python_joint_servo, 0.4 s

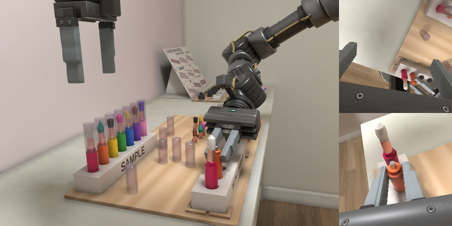R joints 59 24 -101 113 -2 -28 -118, 439 91 95, 31 85 -43, 94 -34 0, 22. L joints 116 15 -123 73 -72 32 145, 623 212 274, 0 0 -100, 0 -100 0, 110. Torso joints 778. Base. Camera 424 650 315, 18 -95 -24, -98 -18 -4
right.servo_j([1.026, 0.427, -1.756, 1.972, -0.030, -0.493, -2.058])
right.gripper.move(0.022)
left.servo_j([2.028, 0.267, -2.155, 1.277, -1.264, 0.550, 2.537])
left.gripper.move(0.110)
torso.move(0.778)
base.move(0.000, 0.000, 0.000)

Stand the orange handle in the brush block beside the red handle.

right.servo_j([1.014, 0.425, -1.759, 1.956, -0.020, -0.481, -2.071])
right.gripper.move(0.042)
left.servo_j([2.028, 0.266, -2.156, 1.276, -1.263, 0.551, 2.536])
